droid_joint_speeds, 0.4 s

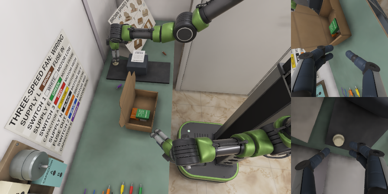R joints 5 37 47 -34 -58 -105, 743 -321 932, 17 9 -98, -43 90 1, 46, tips 0 -32 145, 12 31 147, -12 31 147. L joints 16 -17 123 11 -101 -57, 427 200 988, 55 -55 -63, -47 42 -78, 29, tips 0 24 145, 12 -23 146, -12 -23 147. Torso joints 756. Base. Camera 425 430 1706, 9 -52 -85, -99 -12 -4

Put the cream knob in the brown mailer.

[0.00, 0.09, -0.36, -0.11, 0.22, 0.19, 0.75, 0.000, 0.014, 0.000, 0.000, -0.013, 0.000, 0.000, -0.013, 0.000, 0.00, 0.00, 0.00, 0.00, 0.00, 0.00, 0.77, 0.000, 0.000, 0.000, 0.000, 0.000, 0.000, 0.000, 0.000, 0.000, 0.000, 0.000, 0.000, 0.000]
